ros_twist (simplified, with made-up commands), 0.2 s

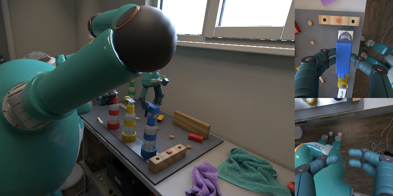R 200 -162 305, 0 -1 -100, 16 -99 1, 19, tips 0 -19 129, 12 17 130, -12 17 130. L 420 -97 252, 6 -3 -100, -96 -26 -5, 25, tips 0 20 144, 12 -21 146, -12 -22 146. Base. Camera 85 -706 510, 44 85 -31, 90 -43 8

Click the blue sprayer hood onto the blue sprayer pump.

right_twist: {linear: {x: 0.000, y: 0.000, z: 0.000}, angular: {x: 0.00, y: 0.00, z: 0.00}}
right_gripper: {position: 0.018}
right_thumb: {thumb_x: 0.000, thumb_y: 0.000, thumb_z: 0.000}
right_index: {index_x: 0.000, index_y: 0.000, index_z: 0.000}
right_middle: {middle_x: 0.000, middle_y: 0.000, middle_z: 0.000}
left_twist: {linear: {x: -0.003, y: 0.000, z: 0.002}, angular: {x: 0.02, y: 0.03, z: 0.00}}
left_gripper: {position: 0.010}
left_thumb: {thumb_x: 0.000, thumb_y: 0.083, thumb_z: 0.058}
left_index: {index_x: 0.000, index_y: -0.072, index_z: 0.040}
left_middle: {middle_x: 0.000, middle_y: -0.077, middle_z: 0.039}
cmd_vel: {linear: {x: 0.000, y: 0.000}, angular: {z: 0.00}}
